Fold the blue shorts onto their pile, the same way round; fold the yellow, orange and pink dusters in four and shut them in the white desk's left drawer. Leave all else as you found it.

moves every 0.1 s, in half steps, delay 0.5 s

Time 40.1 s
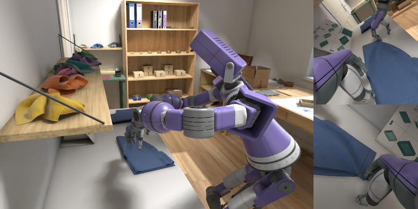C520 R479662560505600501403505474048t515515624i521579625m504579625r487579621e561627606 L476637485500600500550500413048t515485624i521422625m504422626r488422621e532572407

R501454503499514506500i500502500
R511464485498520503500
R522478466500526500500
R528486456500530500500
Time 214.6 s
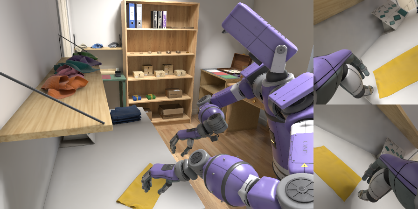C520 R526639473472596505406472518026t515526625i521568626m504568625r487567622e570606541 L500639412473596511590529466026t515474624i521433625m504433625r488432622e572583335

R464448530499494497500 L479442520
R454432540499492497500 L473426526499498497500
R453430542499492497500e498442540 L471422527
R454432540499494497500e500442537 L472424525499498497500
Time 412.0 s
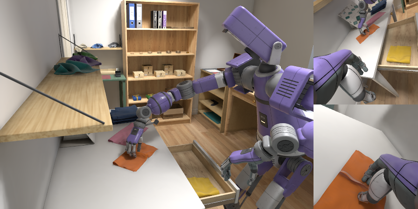C520 R474664507500600500453500412024t514523625i521562625m504562625r487555622e542591564 L572627411500600500583500444055t515488625i521418625m504418625r487418622e661567375

Rt500507500i500495500m500495500
Rt500507500i500495500m500495500
Rt500507500i500494500m500495500
R502508501t501508499i500494499m500495500
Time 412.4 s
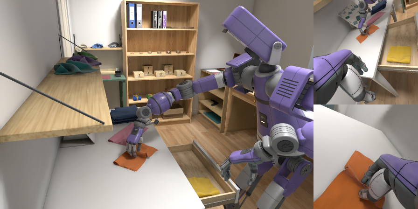C520 R474664507500600500453500412014t515530624i521559625m504558625r487549622e543591564 L572627411500600500583500444055t515488625i521418625m504418625r487418622e661567375

Rt501504499i500494498m500495500
R500508500t502517495i499491497m500496498
Rt504530488i498484493m500493496
Rt506541480i497478489m501490493
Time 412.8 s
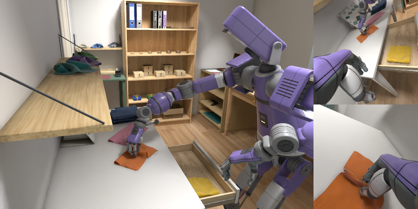C520 R474664507500600499453499412004t514534625i521554626m504553625r488547621e543591564 L572627411500600500583500444055t515488625i521418625m504418625r487418622e661567375

R502506501
hold
hold
R502508501i496477489
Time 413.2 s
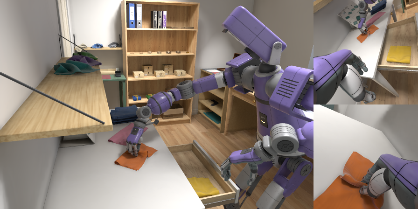C520 R474664507500600500453500412000t514535625i521551626m504549626r488547621e543591564 L572627411500600500583500444055t515488625i521418625m504418625r487418622e661567375

hold
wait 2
Rm497489494
hold
hold
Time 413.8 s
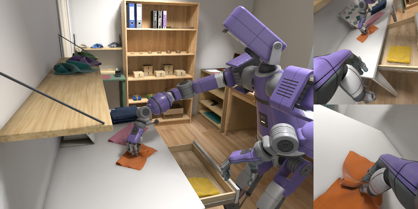C520 R474664507500600499453499412000t515537625i522551626m508550626r488547621e543591564 L572627411500600500583500444055t515488625i521418625m504418625r487418622e661567375

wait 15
R502506501
hold
hold
R502508501
hold
hold
R500492500
R502484501
R499476502
R502474501
R500470500
R500472500
R498472499
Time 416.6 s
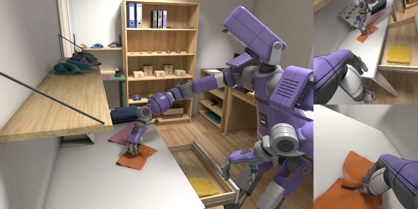C520 R474664507500600500453500411000t515537625i522550626m508550626r488547621e543591564 L572627411500600500583500444055t515488625i521418625m504418625r487418622e661567375

R500472500
R500470500
R500470500
R500472500
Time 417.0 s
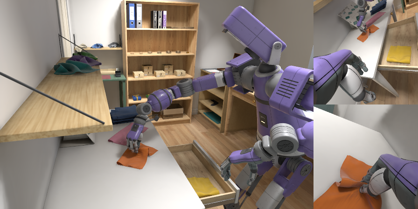C520 R474657507500600500453500412000t515537625i522550626m508550626r488547621e542588567 L572627411500600500583500444055t515488625i521418625m504418625r487418622e661567375

R501474498
R500482500
hold
hold
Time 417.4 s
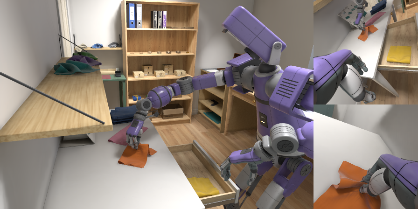C520 R474651507500600500453500412000t515537625i522550626m508550626r488547621e542585569 L572627411500600500583500444055t515488625i521418625m504418625r487418622e661567375

hold
hold
hold
R500484500
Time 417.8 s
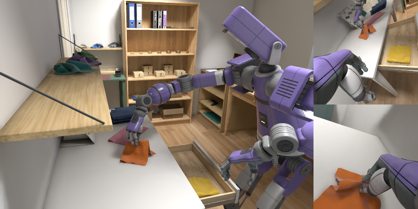C520 R474647507500600500453500412000t515537625i522550626m508550626r488547621e542583570 L572627411500600500583500444055t515488625i521418625m504418625r487418622e661567375

R500466500e498478508
R500456500e497472510
R500456500
R500458500
R500458500
R500456500
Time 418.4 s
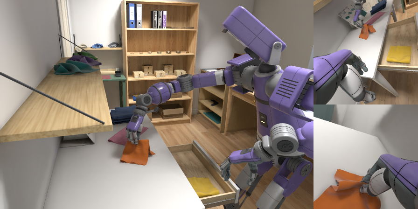C520 R474645507500600499453499412000t515537625i522550626m508550626r488547621e542583570 L572627411500600500583500444055t515488625i521418625m504418625r487418622e661567375

R502460501
R519472507500494500500
R538486515500488500500
R550494522501482498500
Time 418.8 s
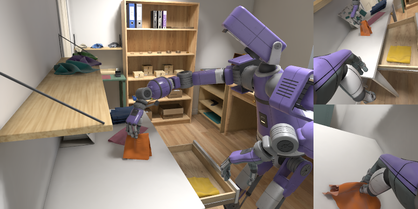C520 R474636507500600500453500412000t515537625i522550626m508550626r488547621e541578572 L572627411500600500583500444055t515488625i521418625m504418625r487418622e661567375

R550494522501482498500
R548494521498482499500e519492539
R548496521498482499500
R550494522500482500500
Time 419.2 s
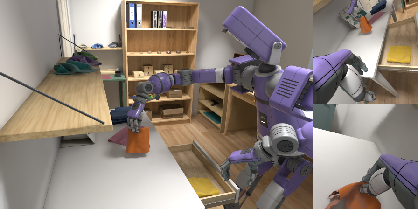C520 R476629507500600500456499410000t515537625i522550626m508550626r488547621e542575575 L572627411500600500583500444055t515488625i521418625m504418625r487418622e661567375

R549494519501482498500
R548496521501482498500
R548494521501482498500
R548494521500484500500
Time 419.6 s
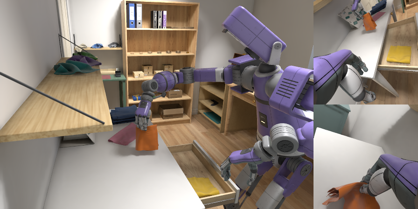C520 R487628512500600499469499405000t515537625i522550626m508550626r488547621e547573585 L572627411500600500583500444055t515488625i521418625m504418625r487418622e661568375

R551496520500484500500
R550500522501484498500
R547502523501484498500
R547506523503484499500
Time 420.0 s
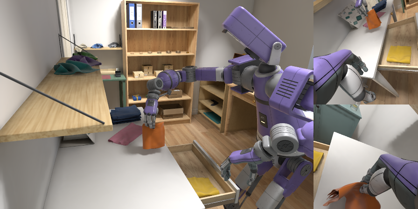C520 R496627516500600500479500402000t515537625i522550626m508550626r488547621e551573590 L572627411500600500583500444055t515488625i521418625m504418625r487418622e661568375

R549506524503484499500
R547506523503486499500e525488524
R546506524503486499500
R549506524503484499500
